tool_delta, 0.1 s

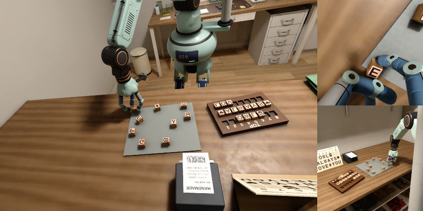R -204 502 555, 1 100 0, 6 0 -100, 38, tips 0 28 102, 20 11 147, -26 15 147. Camera 1356, -12 68 72, 98 17 0

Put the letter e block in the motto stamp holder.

R500500500500500500492t500500499i497498500m509495500
